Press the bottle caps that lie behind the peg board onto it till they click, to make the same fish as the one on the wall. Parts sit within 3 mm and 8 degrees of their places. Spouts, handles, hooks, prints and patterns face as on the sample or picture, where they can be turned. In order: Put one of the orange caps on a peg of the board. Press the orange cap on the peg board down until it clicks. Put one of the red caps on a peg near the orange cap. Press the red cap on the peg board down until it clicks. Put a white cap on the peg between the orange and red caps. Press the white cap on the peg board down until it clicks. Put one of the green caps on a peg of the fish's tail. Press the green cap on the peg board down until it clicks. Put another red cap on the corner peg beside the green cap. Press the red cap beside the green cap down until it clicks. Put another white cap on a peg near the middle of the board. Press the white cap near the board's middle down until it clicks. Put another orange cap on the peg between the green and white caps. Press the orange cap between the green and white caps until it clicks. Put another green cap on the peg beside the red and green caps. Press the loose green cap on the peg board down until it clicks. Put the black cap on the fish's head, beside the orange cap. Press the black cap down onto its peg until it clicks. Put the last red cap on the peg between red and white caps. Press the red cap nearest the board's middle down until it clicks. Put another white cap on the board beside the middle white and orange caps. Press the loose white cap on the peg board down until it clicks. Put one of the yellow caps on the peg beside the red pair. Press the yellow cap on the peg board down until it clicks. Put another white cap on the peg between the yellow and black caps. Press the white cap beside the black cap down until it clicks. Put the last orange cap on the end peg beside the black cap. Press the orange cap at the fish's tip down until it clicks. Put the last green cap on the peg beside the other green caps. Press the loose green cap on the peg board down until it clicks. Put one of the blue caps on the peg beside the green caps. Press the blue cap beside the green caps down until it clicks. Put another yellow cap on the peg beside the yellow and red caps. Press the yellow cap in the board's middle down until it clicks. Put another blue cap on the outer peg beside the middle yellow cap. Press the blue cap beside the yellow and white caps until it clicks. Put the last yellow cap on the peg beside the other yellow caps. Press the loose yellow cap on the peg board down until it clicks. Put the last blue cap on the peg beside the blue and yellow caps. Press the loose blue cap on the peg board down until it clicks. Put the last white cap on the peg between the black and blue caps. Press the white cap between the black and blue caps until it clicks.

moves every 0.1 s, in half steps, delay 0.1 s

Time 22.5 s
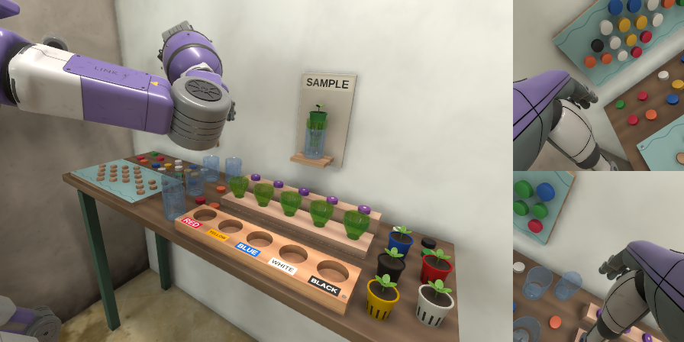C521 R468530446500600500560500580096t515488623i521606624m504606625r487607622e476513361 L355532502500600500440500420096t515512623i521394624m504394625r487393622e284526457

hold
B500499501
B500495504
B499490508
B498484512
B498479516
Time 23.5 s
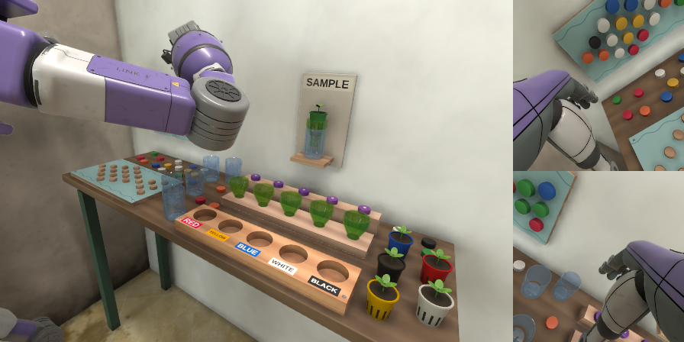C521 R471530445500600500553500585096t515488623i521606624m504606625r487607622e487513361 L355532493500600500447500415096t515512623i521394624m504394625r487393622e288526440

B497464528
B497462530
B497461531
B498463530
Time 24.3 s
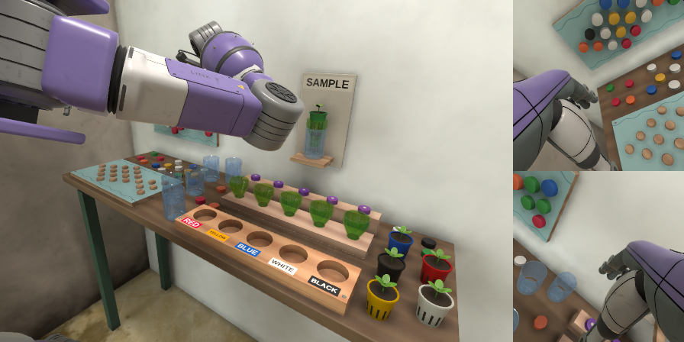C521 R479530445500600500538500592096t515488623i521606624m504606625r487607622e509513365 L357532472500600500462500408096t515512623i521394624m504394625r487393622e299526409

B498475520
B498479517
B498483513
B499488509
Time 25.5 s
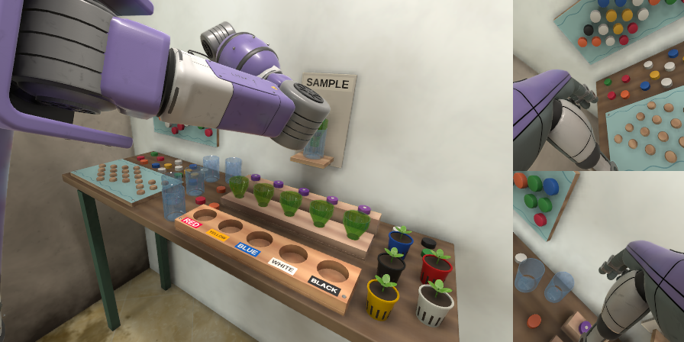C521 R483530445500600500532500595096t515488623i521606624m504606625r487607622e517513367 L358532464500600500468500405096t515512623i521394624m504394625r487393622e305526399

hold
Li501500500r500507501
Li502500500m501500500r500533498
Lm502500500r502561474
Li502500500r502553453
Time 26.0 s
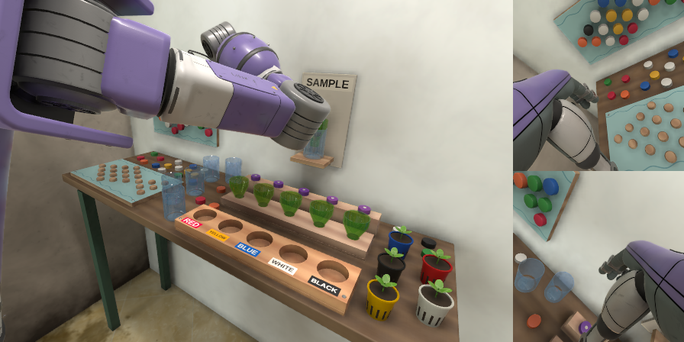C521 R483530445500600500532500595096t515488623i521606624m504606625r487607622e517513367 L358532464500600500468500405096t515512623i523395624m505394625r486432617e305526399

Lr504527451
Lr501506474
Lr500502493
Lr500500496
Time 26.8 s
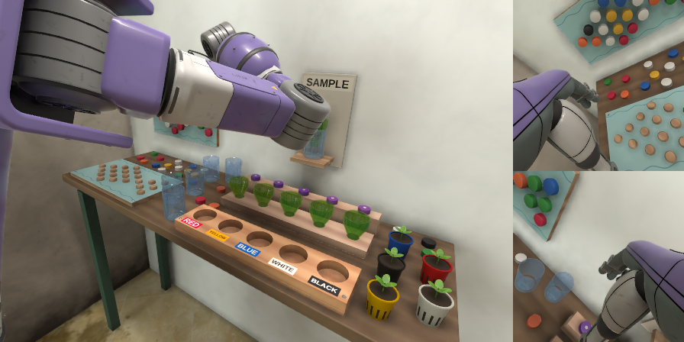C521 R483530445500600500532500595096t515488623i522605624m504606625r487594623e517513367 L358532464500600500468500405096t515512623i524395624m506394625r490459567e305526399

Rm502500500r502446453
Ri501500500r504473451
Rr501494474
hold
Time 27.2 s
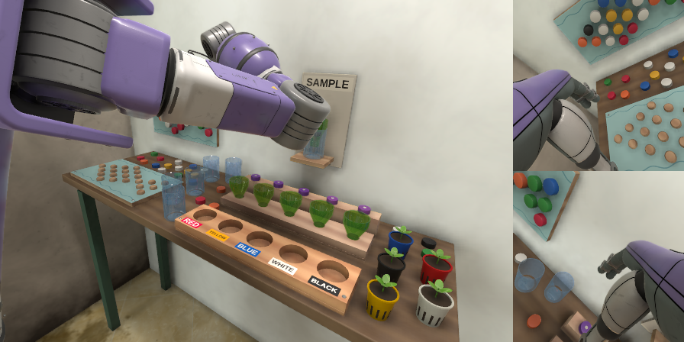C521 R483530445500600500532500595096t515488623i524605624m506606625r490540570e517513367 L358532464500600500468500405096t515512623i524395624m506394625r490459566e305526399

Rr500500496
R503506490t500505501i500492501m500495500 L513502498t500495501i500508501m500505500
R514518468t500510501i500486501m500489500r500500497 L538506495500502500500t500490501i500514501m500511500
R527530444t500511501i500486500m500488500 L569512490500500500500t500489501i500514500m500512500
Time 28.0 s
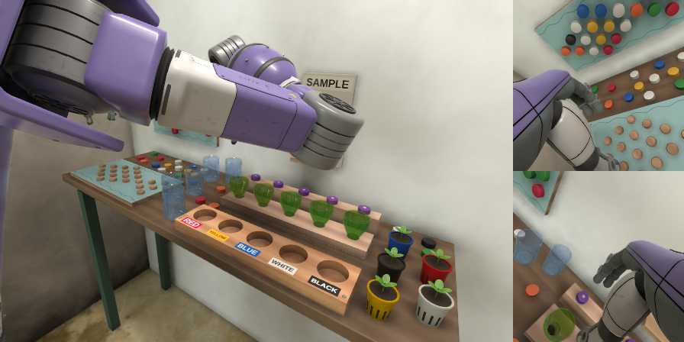C521 R492540425500600501532499595059t515509624i524580625m506585625r490540566e527514343 L382537460500600500476500403059t515491624i524420625m506415625r490459566e320531410

R542544410t500511500i500495500m500490500 L607530486500486500500t500489500m500510500e573504547
R537540419t500503500i500497500m500495500 L605530487500486500500t500497500i500503500m500505500e583510541
R527534437t500502500m500497500 L604530489501488498500t500498500m501503500e591518532
R518524457t500501500i500498500 L606532490501490498500t500499500i500502500r500500499e598522523
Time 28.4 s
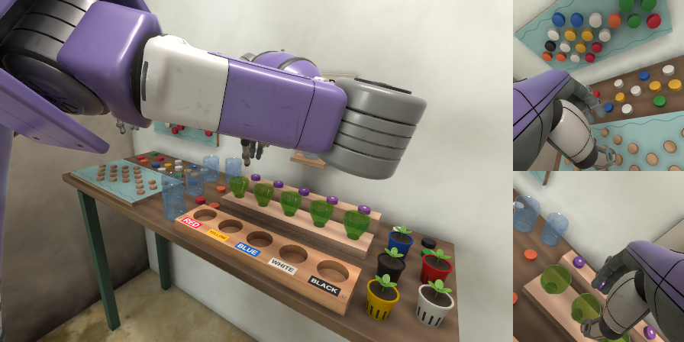C521 R500549407500600500532500595043t515517624i524575625m506575625r490540566e531506320 L408544457500600500486500401043t515483624i524425625m506425625r490459566e338533419

Rt500501500i500499500 L606534490500490500500t500499500i499500500m500501500e599518516
R504502495500502500500t500502500i500499500m500498500 L607534488500492500500t500499500i500499500
Rt500501500i500501500m501500500 L606532490500494500500t500499500i500499500
L604532489500494500500
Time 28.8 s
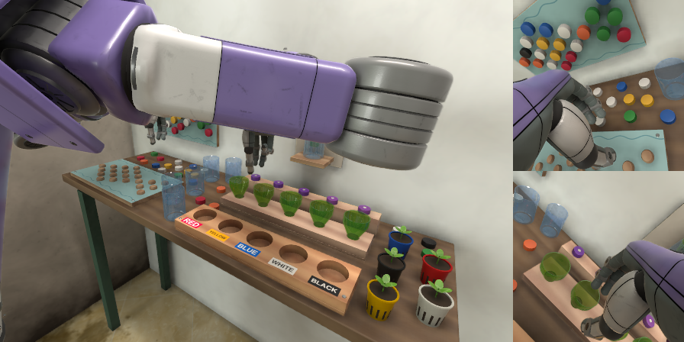C521 R501550406500600500533500595040t515519624i524574625m506574625r490540566e531503316 L427550455499600500492500400041t515482624i524425625m506425625r490459566e359536422

Rm500501500 L605532487e590502495
L604536486e577486502
L602540485e569470509
L597546485e568478497
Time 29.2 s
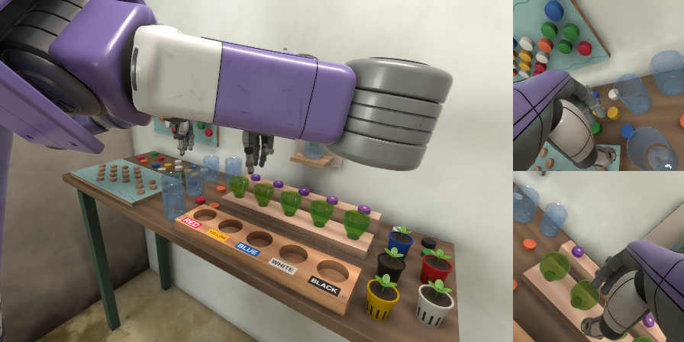C521 R501550406500600500533500595041t515519624i524575625m506575625r490540566e531503317 L452559452499600500494500400041t515481624i524425625m506425625r490459566e377534422

L594556485e571494481
L583568489
L572582493e555508473
L552582497e540496484
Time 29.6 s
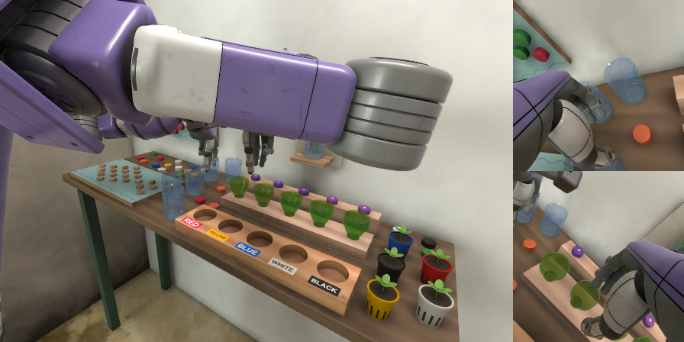C521 R501550406500600500533500595041t515519624i524575625m506575625r490540566e531504317 L469574450499600500494500400041t515481624i524425625m506425625r490459566e392533417

L531572503e522488495
L516552506e512486502
L504526501e502494501
hold
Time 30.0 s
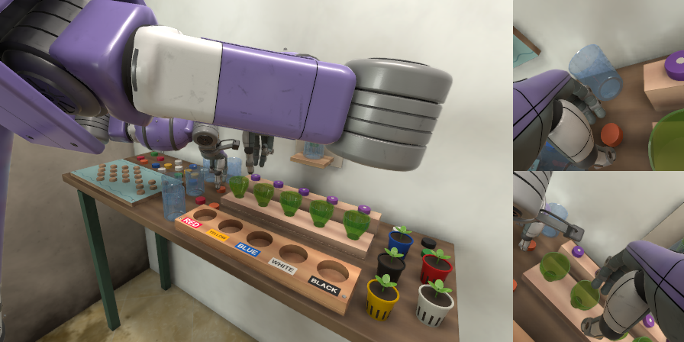C521 R501550406500600500533500595041t515519624i524575625m506575625r490540566e531503317 L472583451499600500494500400041t515481624i524425625m506425625r490459566e395531417

hold
hold
L503502503
L506506505e506492502
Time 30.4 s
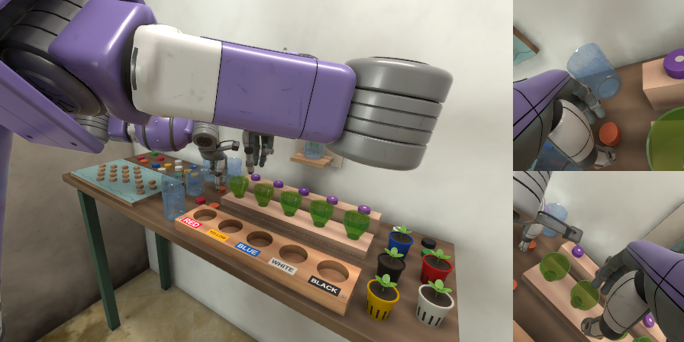C521 R501550406500600500533500595041t515519624i524575625m506575625r490540566e531503316 L473583451500600500494500400041t515481624i524425625m506425625r490459566e395531417

L506512502e505490504
L502520501e503494503
L500520500e500496500
L500516500e502496501
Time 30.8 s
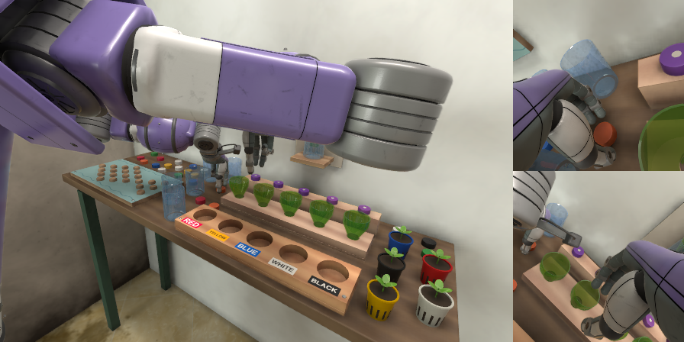C521 R501550406500600500533500595041t515519624i524575625m506575625r490540566e531503317 L473587451500600500493500400041t515481624i524425625m506425625r490459566e397529417

L500514500e502496501
L500512500e502496501
Le500498500
hold
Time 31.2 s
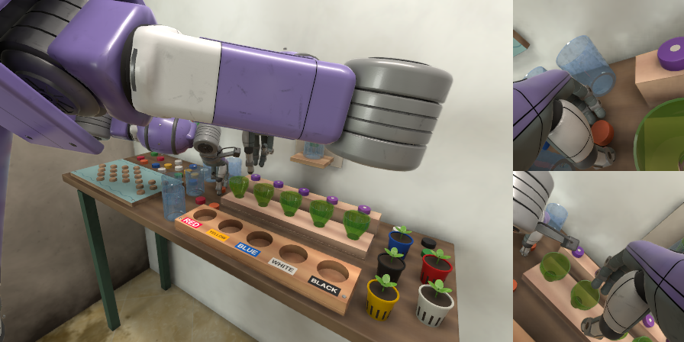C521 R501550406500600500533500595041t515519624i524575625m506575625r490540566e531503317 L473588451500600500493500400041t515482624i524425625m506426625r490459566e397528417

hold
L498504499t500495500i500505500m500505500
L498500499
L500498500t500495500i500505500m500505500
Lt500495500i500505500m500505500
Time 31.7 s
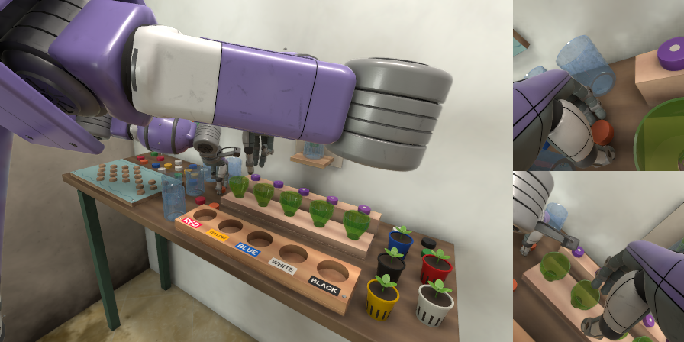C521 R501550406500600500533500595041t515519624i524575625m506575625r490540566e531503317 L473588451500600500494500400032t515477624i524430625m506430625r490459566e397528418

Lt500496500i500504500
L500496500t500499500i500501500m500501500
L500472500t501495499i500502499m500502499
L499442502t501494499m500503499r500500497
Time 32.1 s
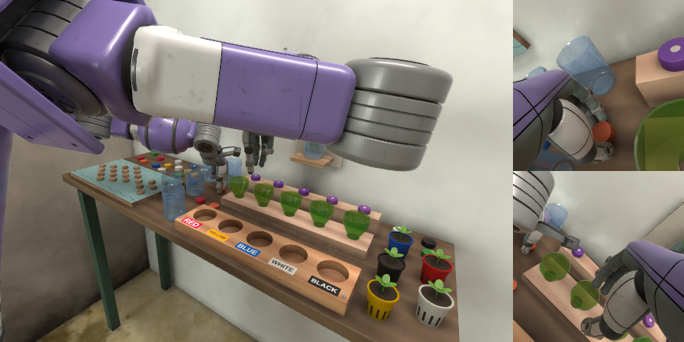C521 R501550406500600500533500595041t515519624i524575625m506575625r490540566e531503317 L473587451500600500494500400027t515475625i524433625m506433625r490459566e397527418

L499416502t500496499m500502499e494452526
L494406500t500496499i500502500m500503499r500500497e490436533
L468418507t500494499i499503500r500500497e465448536
L436446514t500493499m500504499e435474537
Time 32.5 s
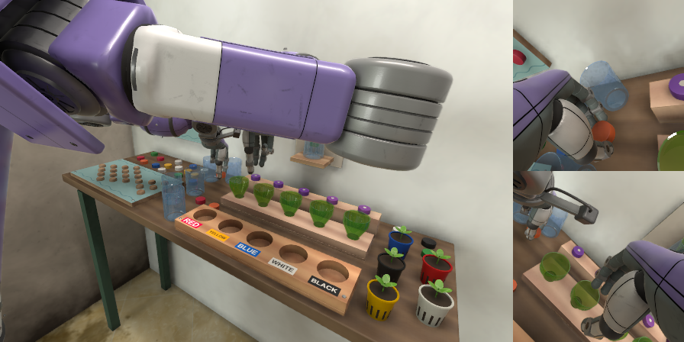C521 R501550406500600500533500595041t515519624i524575625m506575625r490540566e531503316 L471568452500600500493500400025t515474624i524434625m506434625r490459562e393517425

L411470521t500492498i499504499r500499497e412490536
L400488525t500491498m500505499r500499497e400500528
L397496525i500505499e397502520
L397504523t501490498i500506499m500506498r500499498e397500513
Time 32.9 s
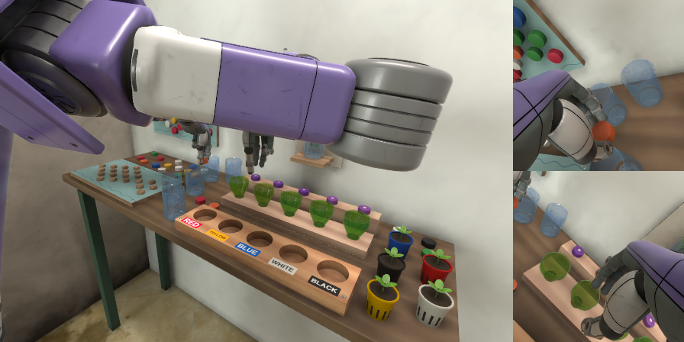C521 R501550406500600500533500595041t515519624i524575625m506575625r490540566e531503316 L451563456500600500493500400024t515473624i523434625m506434625r490458558e373516431

L394510523r500499498e395510503
L396510524
L396514524
L394514526t501492498i499503499m500504499
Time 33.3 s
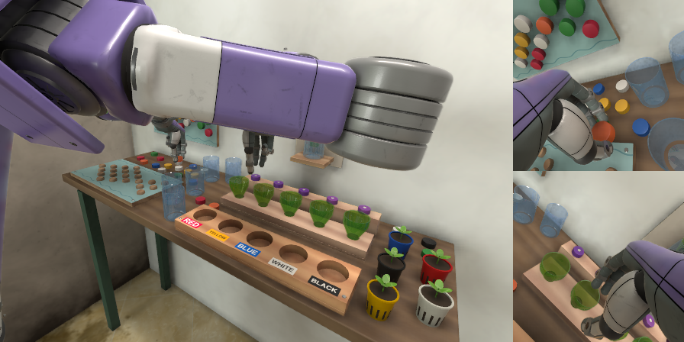C521 R501550406500600500533500595041t515519624i524575625m506575625r490540566e531503316 L428566461500600500494500400024t515473624i524435625m506434625r490457556e350518430

L398518524t500494499i499502499m500503499
L397518525t500495499r500500501e404488474
L398518524r500500502e411484469
L398520524t501492498i500504499m500504499e415484464
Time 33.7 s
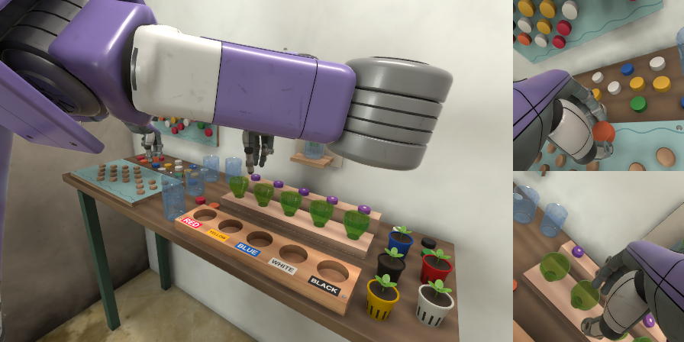C521 R501550406500600500533500595041t515519624i524575625m506575625r490540566e531503316 L409569466500600500493500400025t515474624i524434625m506434625r490457557e330516424

L398522524t501490497i500505499m500505498r500500501e420484461
L400522522t501489497m500506498r500500499
L398520524
L398522524i499506499r500499498
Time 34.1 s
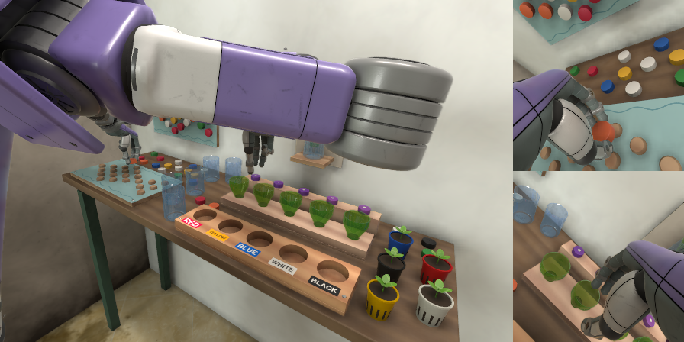C521 R501550406500600500533500595041t515519624i524575625m506575625r490540566e531503316 L387573471500600500493500400024t515473624i524435625m506434625r490457557e314513415

L398522524
L401520524
L421516519
L439512514
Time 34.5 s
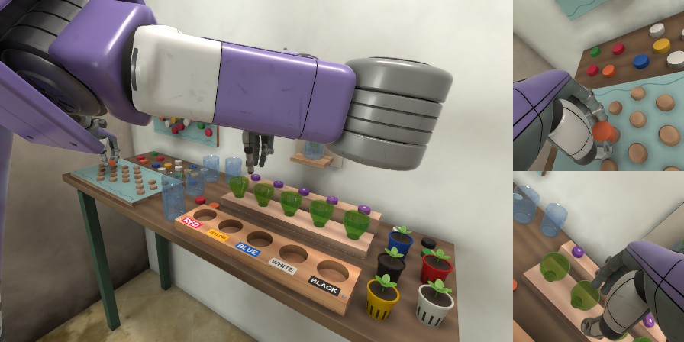C521 R501550406500600500533500595041t515519624i524575625m506575625r490540566e531503316 L364578476500600500493500400023t515473624i524435625m506434625r490456556e304509407

L467506508
hold
hold
hold
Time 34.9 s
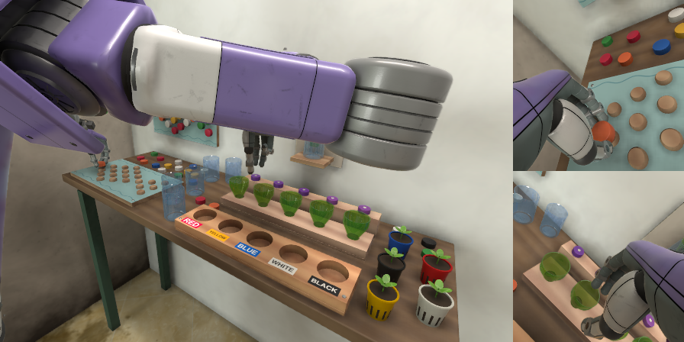C521 R501550406500600500533500595041t515519624i524575625m506575625r490540566e531503317 L359579477500600500493500400023t515473624i524435625m506434625r490456556e303509405

L500510500
L502518501t501493499i499504499m500504499
L502522501t500498500i500501500m500501500e505504504
L500520500t500501500i500499500m500499500e503502503
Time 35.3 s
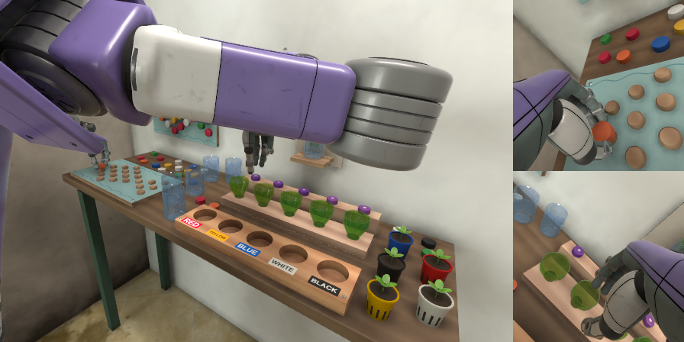C521 R501550406500600500533500595041t515519624i524575625m506575625r490540566e531503317 L360582477500600500494500400025t515474624i524435626m506434625r490456556e304510406

L500512500e502502501
Lt500501500i500498500m500498500e502500501
L502488501t500502500i500497500m500498500
L500474503t500502500m500497500
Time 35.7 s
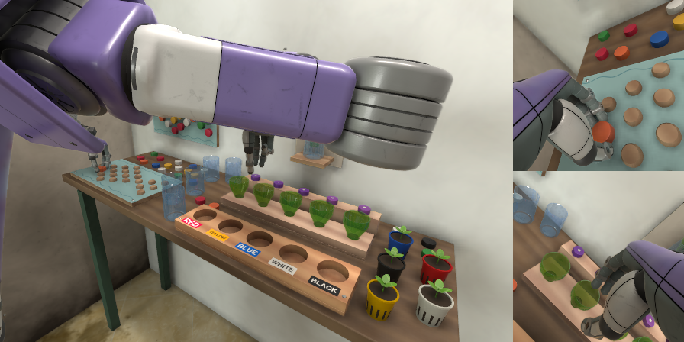C521 R501550406500600500533500595041t515519624i524575625m506575625r490540566e531503316 L360583477500600500493500400029t515476624i524432626m506432625r490456556e304509406

L501474517i500497500r500501502
L503486531r500501505
L503500531m500499500r500501505
L502512520r500501505
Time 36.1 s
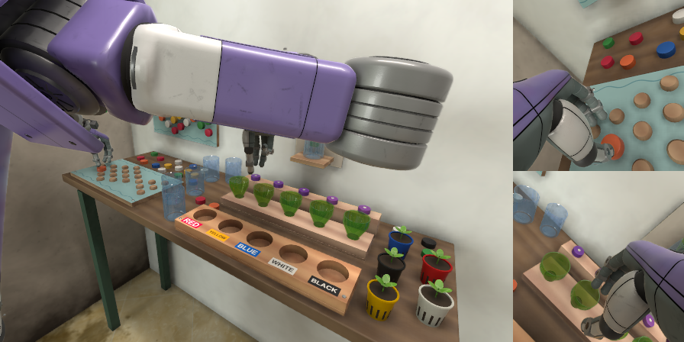C521 R501550406500600500533500595041t515519624i524575625m506575625r490540566e531503317 L360580483500600500494500400033t515477624i524429626m506429625r490458561e306509408

L501524508i499500500r500501505
L500534503r500502504
L498534499
hold
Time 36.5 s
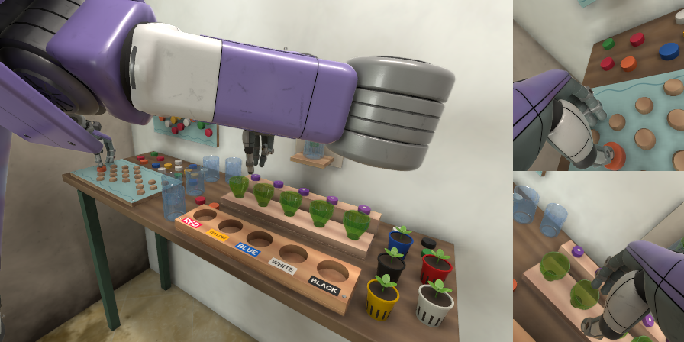C521 R501550405500600501533499595041t515519624i524575625m506575625r490540566e531503316 L361581484500600500493500400035t513479624i523429626m506429625r490460565e307510409

Lt503498501
Lt503497501
L496526499t504499501i500498500m500498500
L501504511
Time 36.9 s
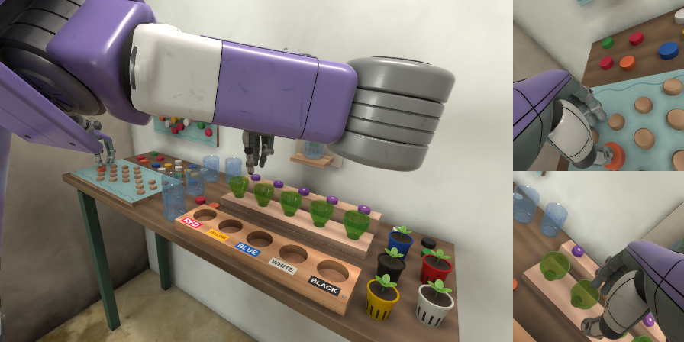C521 R501550405500600500533500595041t515519624i524575625m506575625r490540566e531503317 L361581484500600499493499400035t513479624i523429626m506429625r490460565e307510409

L511480530t504499501r500500501
L526474562
L537482584t499500500e559504550
L542502593
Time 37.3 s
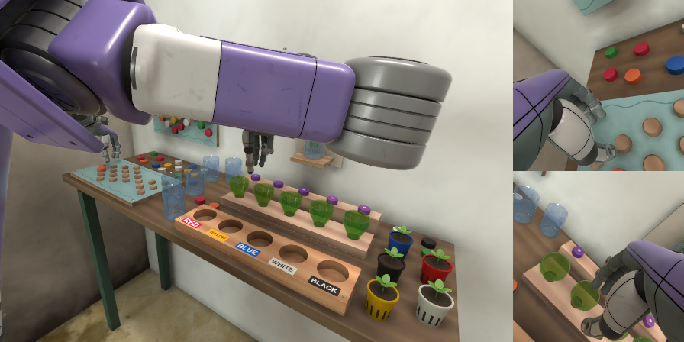C521 R501550406500600500533500595041t515519624i524575625m506575625r490540566e531503317 L365578495500600499493499400036t517478625i523427626m506427625r490460566e315511416

L541510597
L540518595
L539520590
L532518574t500501500
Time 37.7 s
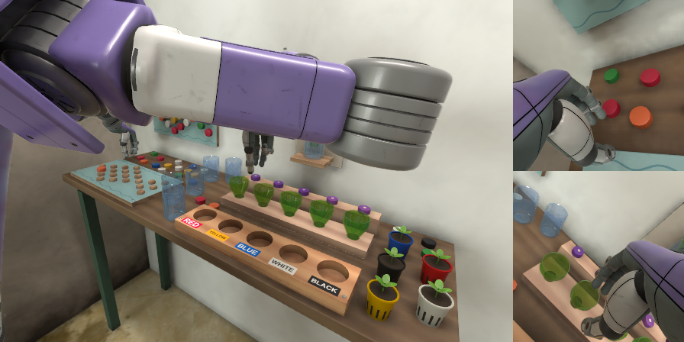C521 R501550406500600500533500595041t515519624i524575625m506575625r490540566e531503317 L373581515500600499493499400037t515479625i523427626m506427625r490460566e336515427

L523514556
L513508532
hold
hold
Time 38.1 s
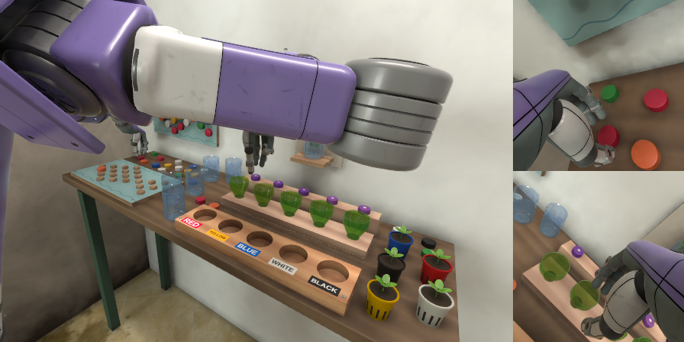C521 R501550406500600500533500595041t515519624i524575625m506575625r490540566e531503317 L377583522500600499494499400037t515480625i523427626m506427625r490460566e349516430

hold
L500514500
L500524500t500496500i500504500m500503500
L500524500t500493500i500506500m500505500
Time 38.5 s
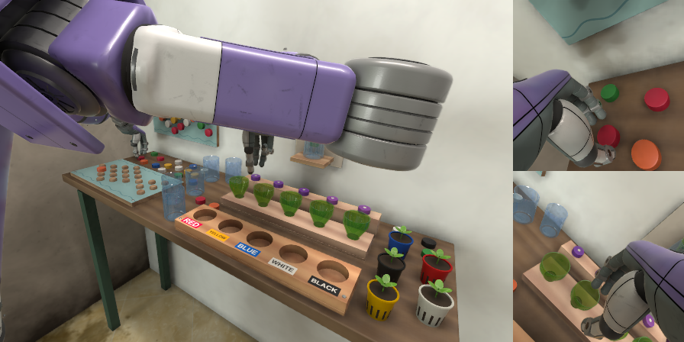C521 R501550406500600500533500595041t515519624i524575625m506575625r490540566e531503317 L377586522500600500493500400033t515478625i523429626m506429626r490460566e351518430

L500516500i500506500m500505500
L500510500t500496499i500502499m500502499
Lt500493498i500504499m500504499r500500498
Lt501488497i500506498m500505498r500500497
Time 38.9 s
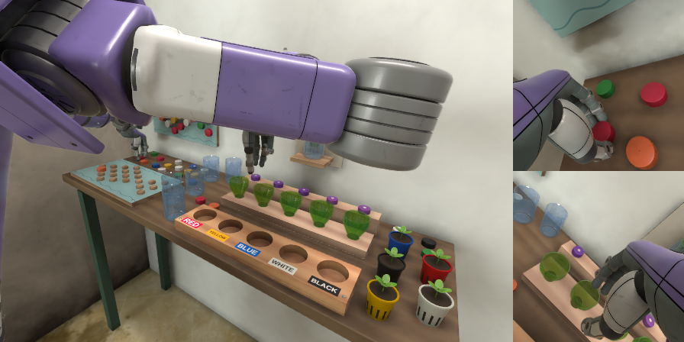C521 R501550406500600500533500595041t515519624i524575625m506575625r490540566e531503317 L377588523500600500493500400025t515473624i524433625m506433625r490460565e352519430

L500500497r500500497
L497486485i499506499r500500497
L494472466r500500497
L491470440r500500497e398478479
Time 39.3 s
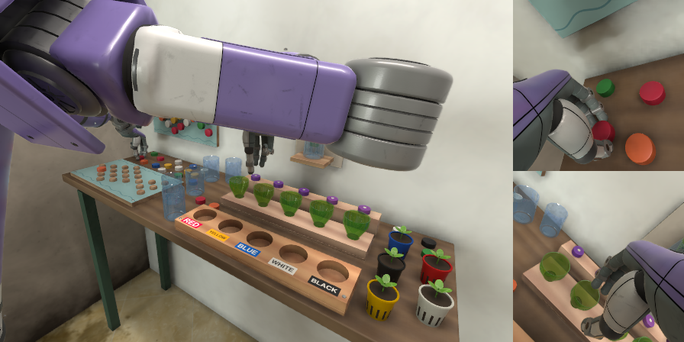C521 R501550406500600500533500595041t515519624i524575625m506575625r490540566e531503317 L376585519499600500494500400024t515472624i524434625m506433625r490460562e344518429

L490478416r500499497e392478469
L489484402e399482461
L490486394r500499497e410484458
L490486394
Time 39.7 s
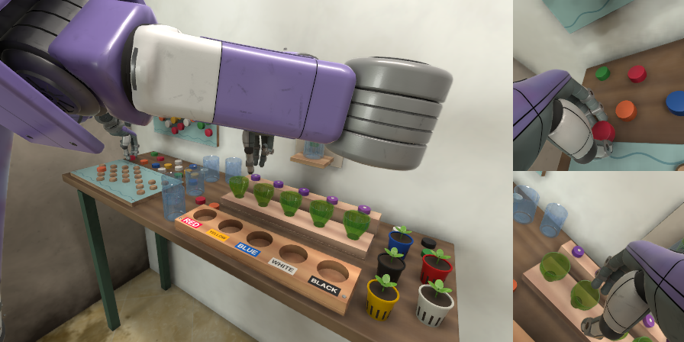C521 R501550406500600500533500595041t515519624i524575625m506575625r490540566e531503316 L374580497500600501494501400024t515472624i524434625m506433625r490459558e323513421

L489490396
L489492396r500499499
L490494394
L490496394
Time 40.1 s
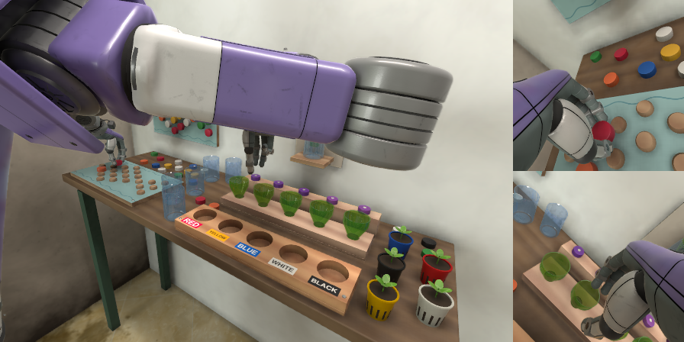C521 R501550406500600500533500595041t515519624i524575625m506575625r490540566e531503316 L372579478500600501494501400024t515472624i524434625m506433625r490458556e309511411

L489500399
L492502414
L493504434
L495504462
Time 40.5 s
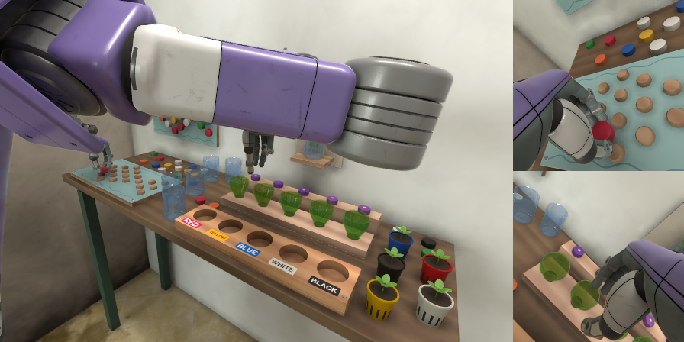C521 R501550406500600500533500595041t515519624i524575625m506575625r490540566e531503316 L370579459500600501494501400024t515472624i524434625m506433625r490458556e302509404

hold
hold
L500500500
L500500500
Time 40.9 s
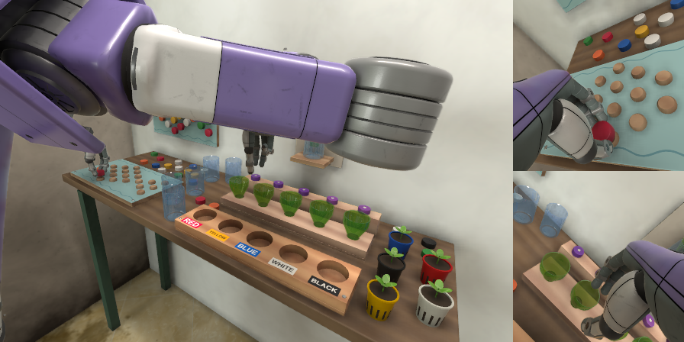C521 R501550406500600500533500595041t515519624i524575625m506575625r490540566e531503317 L370579457500600500494500400024t515472624i524434625m506433625r490458556e301509403

L500506500e502496504
L502516501t501491498i499505499m500504499r500499499
L500520503t500496499i500502499m500502499r500499500
L500522500t500501500i500499500m500499500r500501500
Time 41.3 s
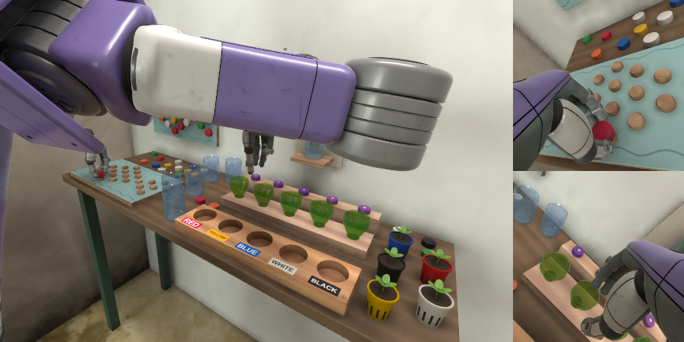C521 R501550406500600500533500595041t515519624i524575625m506575625r490540566e531503317 L370582457500600500494500400024t515472624i524434625m506433625r490457556e302509404

L500516500t500501500i500499500r500501501
L500508500t500501500i500498500m500498500
L500490500t500502500i500497500m500497500
L500476500m500498500
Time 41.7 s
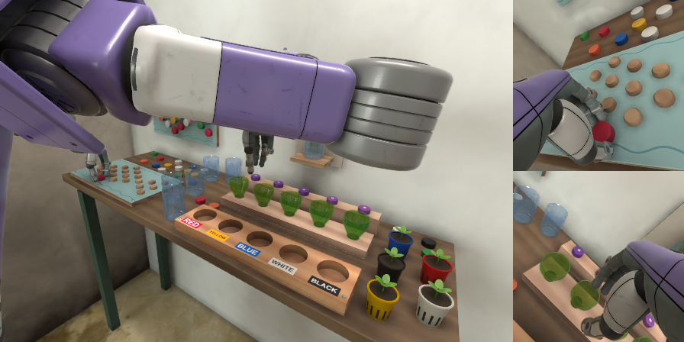C521 R501550406500600500533500595041t515519624i524575625m506575625r490540566e531503317 L370583457500600500494500400029t515475624i524431625m507431625r490458557e302510404

L501474514t500502500i500498500r500500501
L501484530r500501504
L503498531r500502506
L503508524r500502506
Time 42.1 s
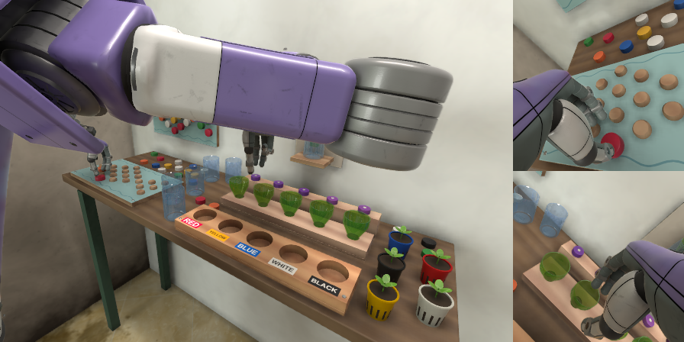C521 R501550406500600500533500595041t515519624i524575625m506575625r490540566e531503317 L370580462500600500494500400032t515476624i524429625m507430625r490460562e303509405

L501522514r500501505
L499534504
L497534497
hold
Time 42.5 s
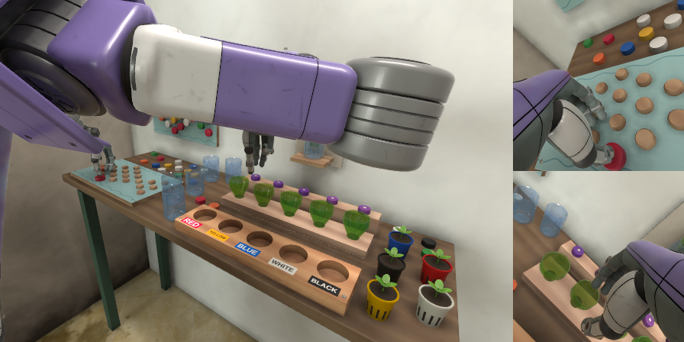C521 R501550405500600501533499595041t515519624i524575625m506575625r490540566e531503316 L371581464500600500493500400034t514478624i524429625m507430625r490460565e304510406

hold
Lt502499501
L497528497t502501501i500498500m500497500
L507510501503500500500t503501501
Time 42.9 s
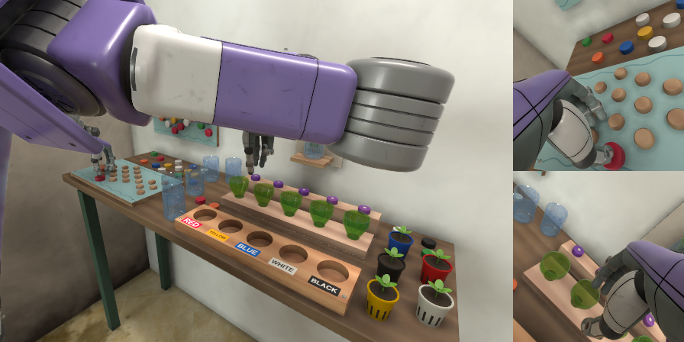C521 R501550405500600500533500595041t515519624i524575625m506575625r490540566e531503317 L371581464500600499493499400034t513478624i524429625m507429625r490460565e304510406

L523486507
L554474517507500498500e529506530
L580474526511500496500t501500500e551514546
L595484531510500495500t499500500
